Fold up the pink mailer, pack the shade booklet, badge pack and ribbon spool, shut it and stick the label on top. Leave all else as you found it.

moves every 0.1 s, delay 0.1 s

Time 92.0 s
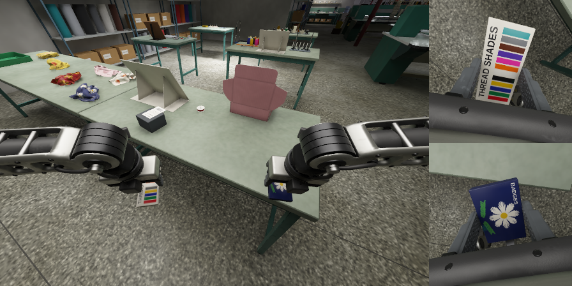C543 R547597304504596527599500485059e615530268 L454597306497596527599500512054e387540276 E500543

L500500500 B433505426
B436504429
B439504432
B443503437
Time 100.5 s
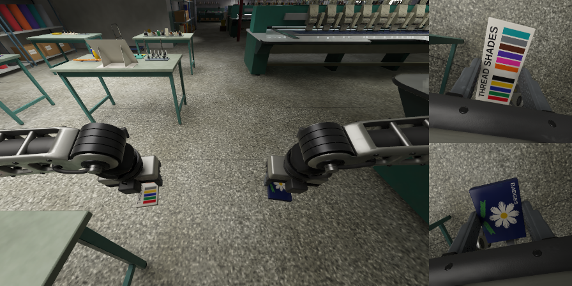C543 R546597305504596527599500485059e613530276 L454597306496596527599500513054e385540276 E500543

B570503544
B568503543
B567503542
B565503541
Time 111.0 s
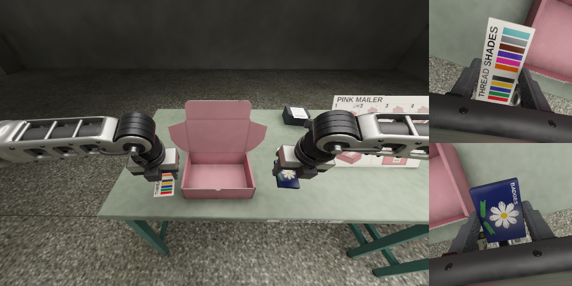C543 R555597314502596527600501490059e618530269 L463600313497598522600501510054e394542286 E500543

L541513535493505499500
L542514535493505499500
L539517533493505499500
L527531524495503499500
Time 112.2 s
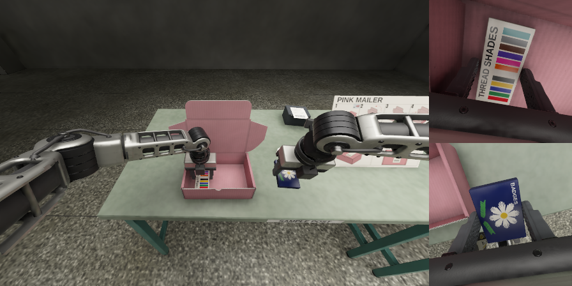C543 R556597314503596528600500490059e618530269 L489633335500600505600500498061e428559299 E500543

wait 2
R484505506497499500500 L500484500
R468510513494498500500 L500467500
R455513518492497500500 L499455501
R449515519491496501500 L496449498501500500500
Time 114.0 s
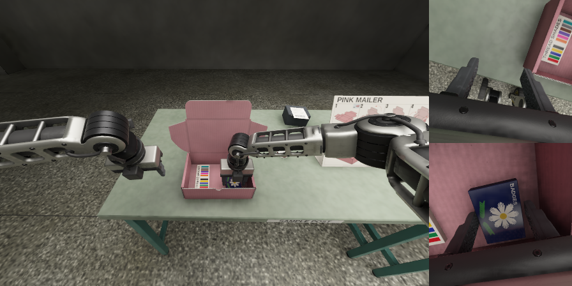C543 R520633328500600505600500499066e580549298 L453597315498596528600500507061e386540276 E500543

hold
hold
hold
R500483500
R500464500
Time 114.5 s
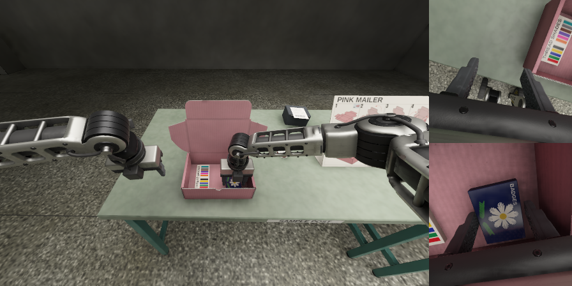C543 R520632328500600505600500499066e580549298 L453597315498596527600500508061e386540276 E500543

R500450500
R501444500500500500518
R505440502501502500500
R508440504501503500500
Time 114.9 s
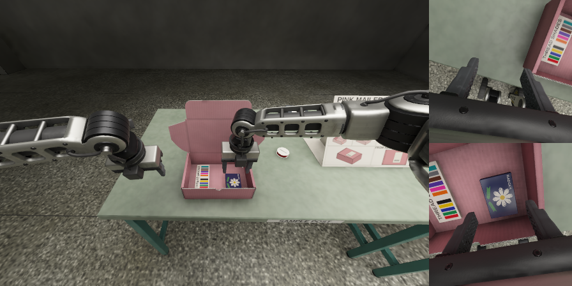C543 R520609328500600506600500498083e584538298 L453597315498596527600500508061e386540277 E500543

R513442503501505499500e512466493
R519446498502506499500e517470489
R530458486503508499500e529478481
R541472475504510499500
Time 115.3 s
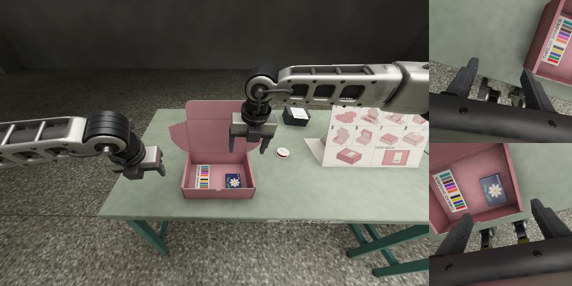C543 R528585328501600509600500490084e591525294 L453597315498596527600500508061e386540277 E500543

R548486472505512498500
R551497478505512498500
R548501504504511499500
R543501531503511499500
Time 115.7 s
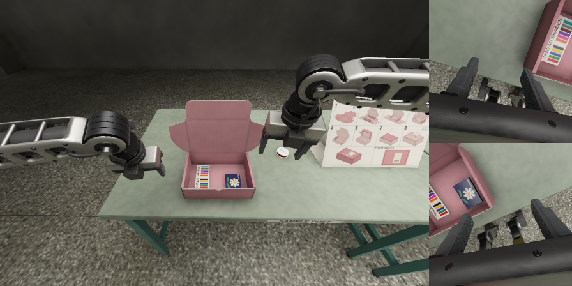C543 R548579318505599516596499473084e609522280 L453597315498596527600500508061e386540277 E500543

R535502548503509498500
R529502555503507498500e492500509
R526506556503507499500e488500513
R525513554503507499500
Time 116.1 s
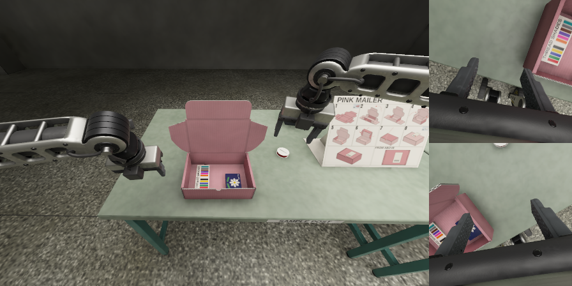C543 R564580339509598519592499461084e611523277 L453597315498596527600500508061e386540277 E500543

R523529545503507499500
R519543534503506499500
R515554521503505499500
R511558511503504499500
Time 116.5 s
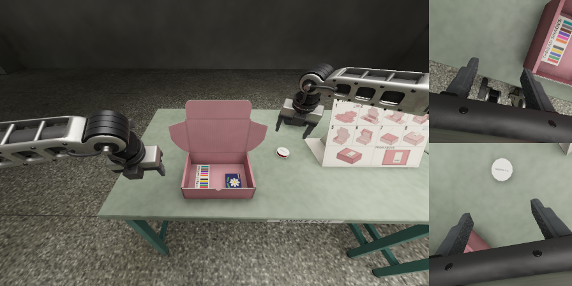C543 R574594356512597521587499451084e606528284 L453597315498596527600500508061e386540277 E500543

R507553506502503499500
R505542503502502500500
R502523502
R501507501
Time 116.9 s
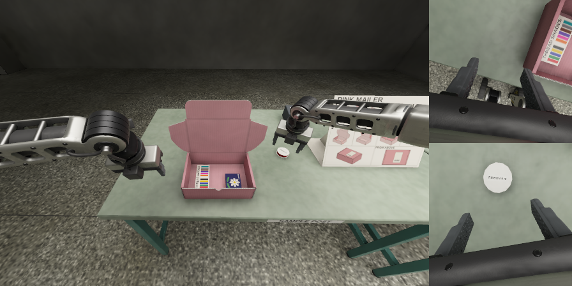C543 R577614358514596523585500447084e603538286 L453597315498596527600500508061e386540276 E500543

hold
hold
R507514513
R515529525
R515538525
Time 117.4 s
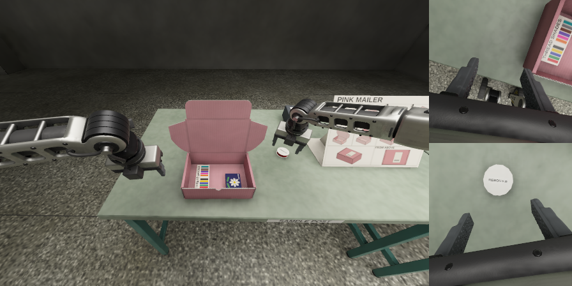C543 R577615359514596524585501448084e602540287 L453597315498596527600500508061e386540277 E500543

R511537518
R506526509
R502514503
R500505501
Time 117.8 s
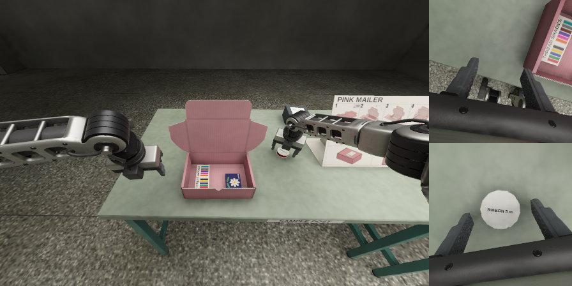C543 R583631369514596523585500448084e593550292 L453597315498596527600500508061e386540276 E500543

hold
hold
R500500500500501500468
hold
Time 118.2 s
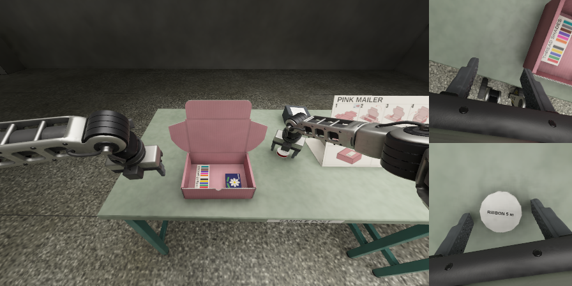C543 R583633369514596524585501448084e592551292 L453597315498596527600500508061e386540277 E500543

hold
hold
R500499500
R500493500500499499496
R500485499
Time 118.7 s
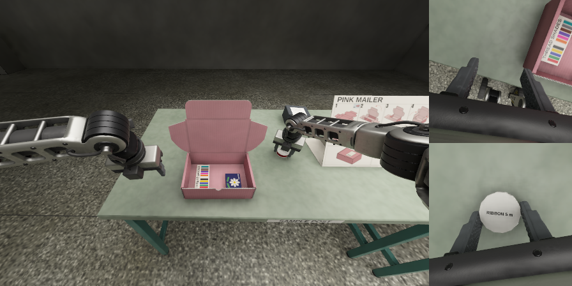C543 R583633369514596523585501447055e592551292 L453597315498596527600500508061e386540277 E500543

R498473496500500500500
R495464491
R491458486
R489457481e518473491
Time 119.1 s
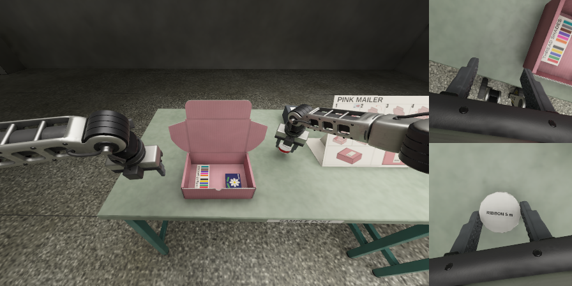C543 R582622367515596524585500447055e597544290 L453597315498596527600500508061e386540277 E500543

R489463481
R490473483
R494487490
R498496497
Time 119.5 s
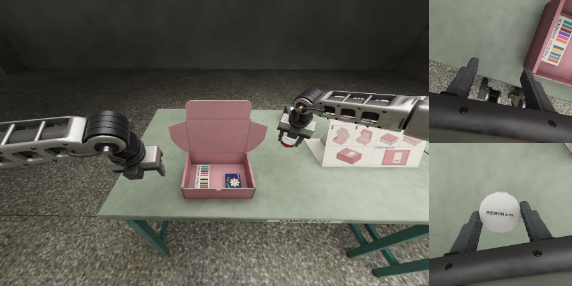C543 R577606359515596524585500447055e604535286 L453597315498596527600500508061e386540277 E500543

hold
hold
R489487497500496500500
R477476490500492500500
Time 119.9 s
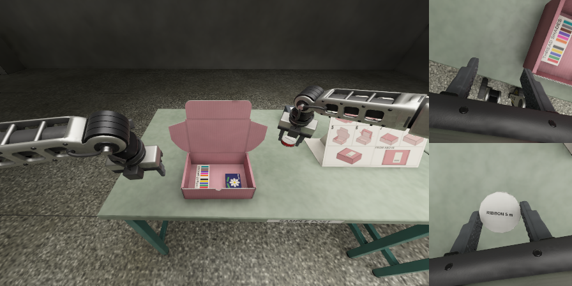C543 R577604358514596523585500448055e604534285 L453597315498596527600500508061e386540277 E500543

R469480474500491500500
R466491458500491500500
R465497450500491500500
R464499450499492500500
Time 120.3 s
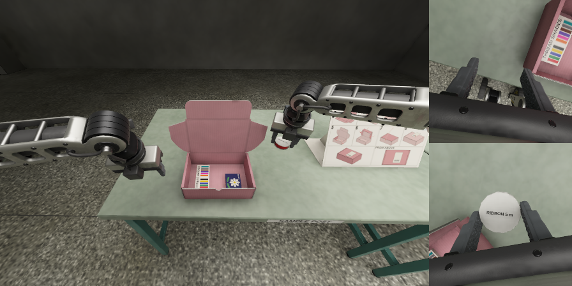C543 R562597345511596526592500460055e607530283 L453597315498596527600500508061e386540277 E500543

R457501458499491500500
R449501471499490500500e480496518
R444501492499489500500e465496528
R442500511500490501500
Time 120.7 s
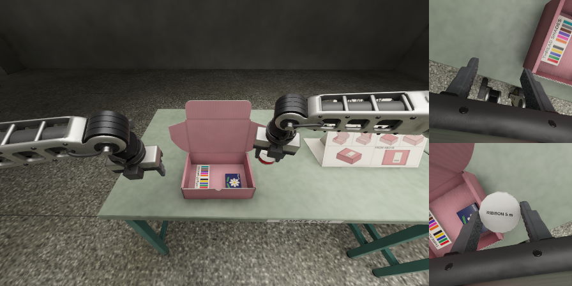C543 R542597330508596527597500474055e604529285 L453597315498596527600500508061e386540277 E500543

R443500525500491501500
R447502530500491500500
R450512526500490500500
R455526518500490501500
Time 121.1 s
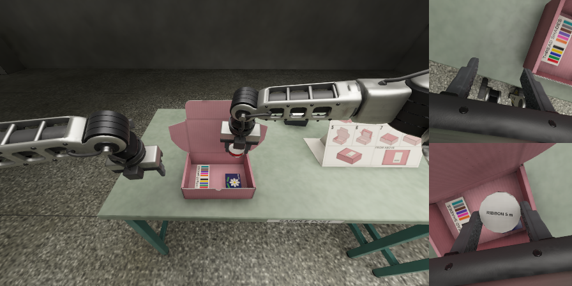C543 R518598341504596527599499488055e584530298 L453597315498596527600500508061e386540277 E500543

R469543510501492501500
R484555503501494500500
R495557501
R500551501
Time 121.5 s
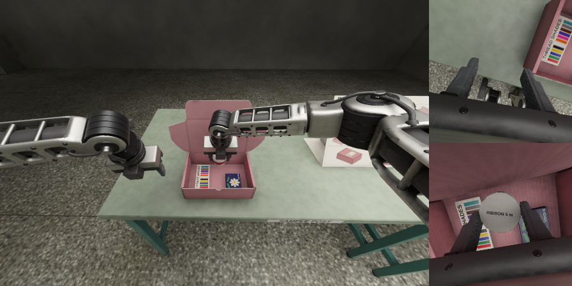C543 R506614344501596527600500498055e569540302 L453597315498596527600500508061e386540277 E500543

R502538501
R501523501500500501510
R501511501500500501507
hold
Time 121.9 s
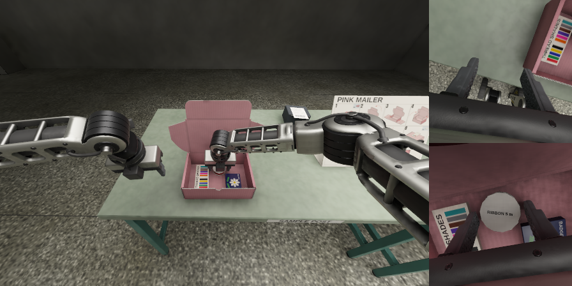C543 R506632345500596527600500499065e566550301 L453597315498596527600500508061e386540277 E500543

hold
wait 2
R500482500 L502495506499492499500
R500463500 L504490512497483498500
R502449499500501500500 L507486516496478497500
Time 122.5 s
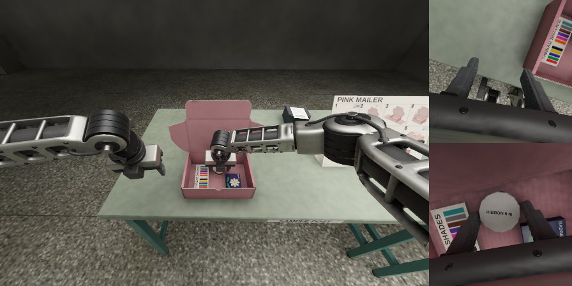C543 R506629345500596527600501499062e567549301 L453596316497596526599499513061e387540278 E500543

R506444497499505500468 L508484518495474496500
R520448490497517502500 L508483519494472496500
R535456483494528503500 L508483520494471496469
R542462481493534504500 L509482521495470496500
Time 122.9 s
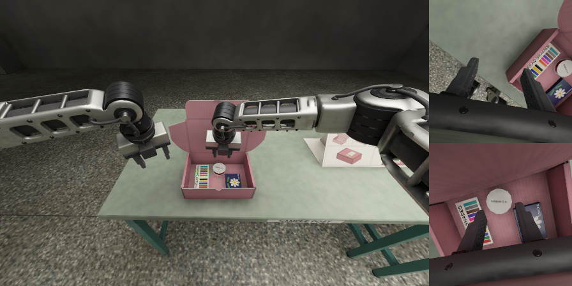C543 R508609344501596527600501493042e574536301 L456590322495598519590497544061e394538285 E500543

R541465482493537505500 L509482521495470496500e519491516
R536468490492538505500e526484488 L509483520495471496500e518490514
R530471499492538504500 L509483520495471496500
R525473508492537504500 L509482521494470496500
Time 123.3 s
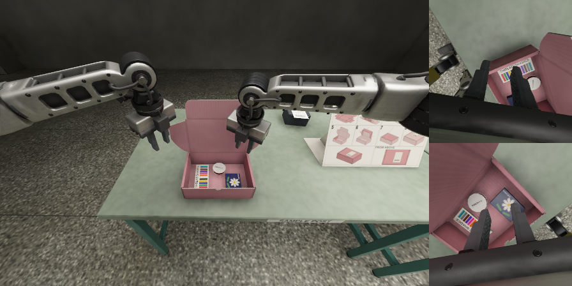C543 R526592336505599516583505444030e589528296 L460582331495600507561498579030e402535292 E500543

R521474512492537505500 L510483522494471496500
R520474514493537505500 L509486528496475496500
R518476517493535504500 L507491533497480497500
R514481530494529503500 L505501533498485498500
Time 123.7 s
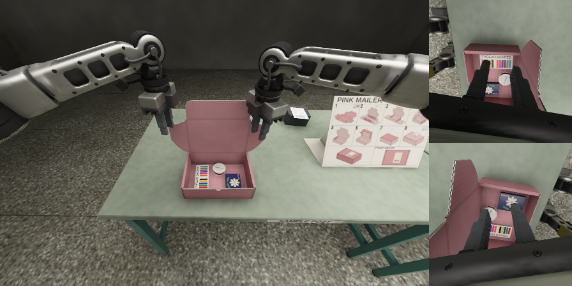C543 R537578340501600500532500405030e592525293 L465575343501600496517504599030e412532298 E500543

R510491540496521502500 L503511529499491499500
R504514533498511501500 L501523520500496499500
R500534519 L501529511
R499539507 L501529504
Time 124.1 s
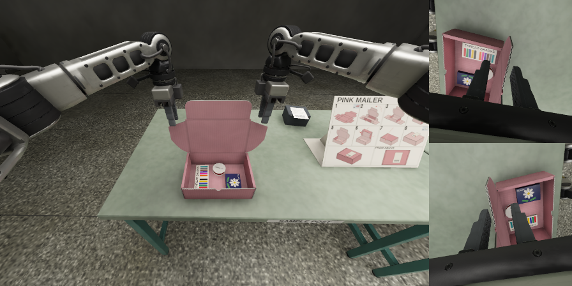C543 R542576354496600493499493400030e584525297 L467579355504600493501507600030e421533301 E500543

R499532501501499500470 L501525501500500500470
R500518499 L500515499500500500500
R500506499501500500500
hold
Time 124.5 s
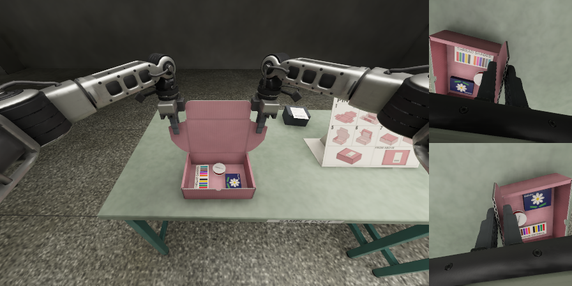C543 R542589355496600494500494400002e583531298 L467589356504600493501507600002e422538302 E500543

R500501499501501500500 L500500499501499500500
R500501495503508500500 L500500495503492501500
R499501490506516499500 L501500490506484501500
R498501487505525500500e518493491 L502500487505475501500
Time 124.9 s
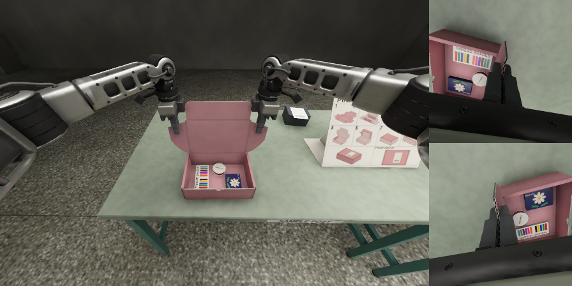C543 R542589354496600496494496400002e585531297 L467589355504600496495504600002e420539301 E500543

R497501487503533500500e513494493 L503500487503467500500
R495501487502538501500e510498495 L505500488502462499500
R493502487502541501500e507498496 L507500488502459499500
R491502487503542502500 L509501488502458498500
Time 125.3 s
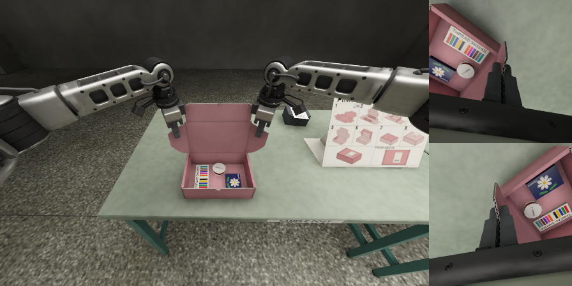C543 R541589349497600505450502413002e592530294 L468589349503600504451498587002e413540298 E500543

R490503488504541502500 L510502488503459498500
R490503489505539503500 L511502489505460497500
R490504489506537504500 L511503490506463496500
R490505489508533505500 L510503490508467496500
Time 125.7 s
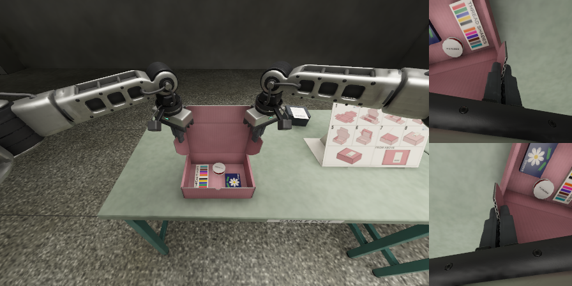C543 R537589343499599512409504458002e594528292 L472590344502599513410496543002e411541297 E500543

R491506489510528505500 L509505489510472495500
R494509487514521505500 L507507487513479495500
R496511486517514504500 L505510486516486496500
R498514485519507502500 L502512485519493498500
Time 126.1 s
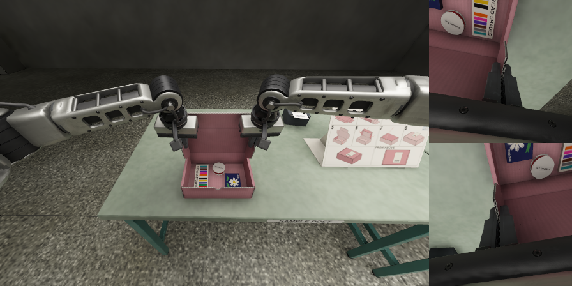C543 R533592338500596530400500499002e597529291 L476592339500595530400500502002e409544295 E500543

R500516485521502501500e507511495 L501515485520498500500
R501517485521500500500e506514497 L500515486520500500500
R500518487520500500500 L500516487520500500500
R500517490518500500500 L500515490518500500500e500514495
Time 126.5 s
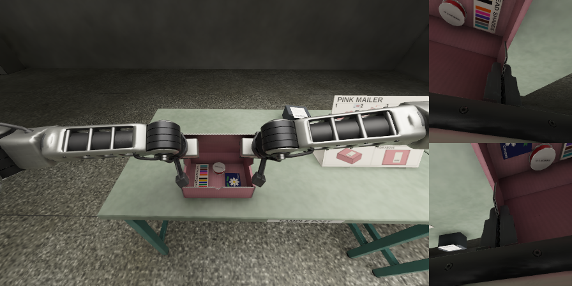C543 R533597333501584555400498505002e601533288 L476597333500584555400503496002e404550292 E500543

R500514492515500500500 L501512492515500500500
R500509496508500500500 L501507496508500500500
R500504499
R500502501500500500500 L501500501500500500500
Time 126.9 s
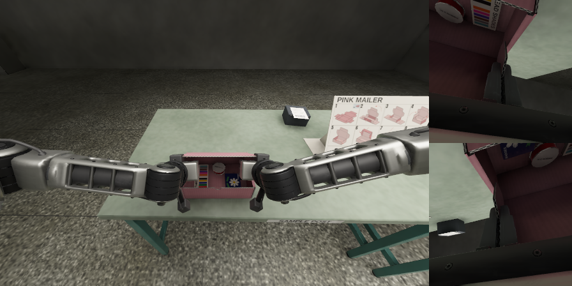C543 R532603328501567574400496504002e600542288 L476603329500567574400504497002e404556290 E500543

hold
hold
R500501501500500500514
hold
R500501501
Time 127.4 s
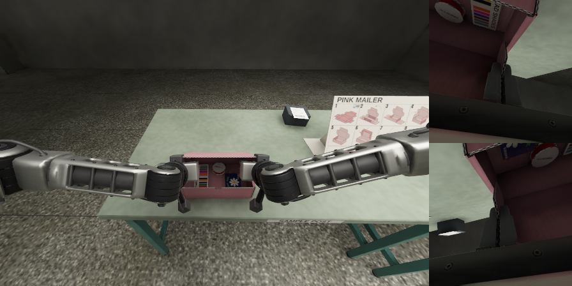C543 R532603328501567575400496505010e600542288 L476604329500567574400504497002e405556290 E500543

hold
R500499499
R500492492
R501485484499500500500
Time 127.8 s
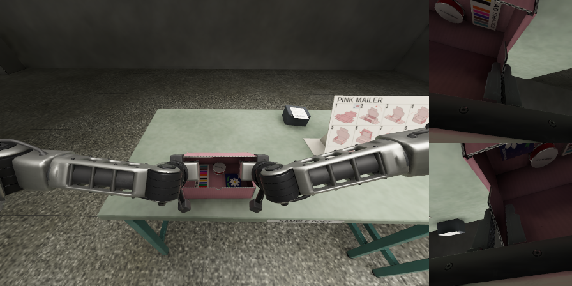C543 R532603328501567575400496504016e600542288 L476603329500567574400504497002e405556290 E500543

R501482481495500500500
R503483481490500499500
R513488489488500499500
R522495496487500502526e527483477 Le500500500
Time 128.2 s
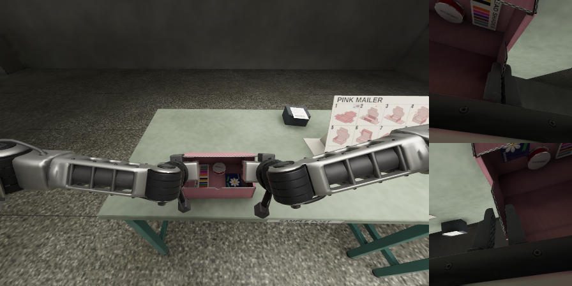C543 R533596320501572569400496504016e602538287 L476603329500567574400504497002e405556290 E500543

R520498498486500513500e538488463
R513496498485500524500
R509494497485500529500
R507493497485501529500
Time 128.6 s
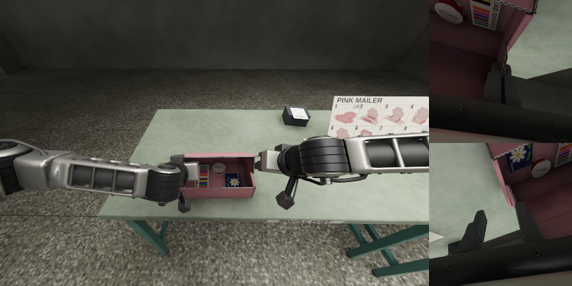C543 R541595319485584553402479506042e617534271 L476604329500567574400504497002e405556290 E500543

R507492497486501529500
R507492497486501529500
R505492498485500529500
R501491498484500529500e504511484
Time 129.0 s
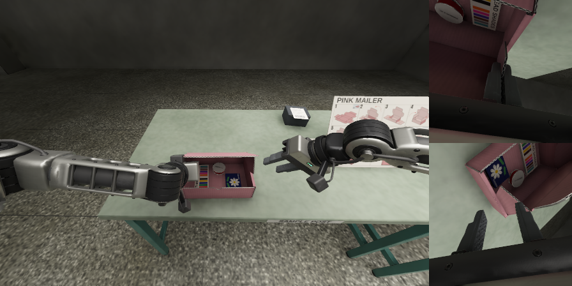C543 R544591317449578536421441517042e626535252 L476604329500567574400504497002e405556290 E500543

R497492498483499528500e501514494
R493493498482498527500
R490492499481498527500
R489492500481498528500 L500500500
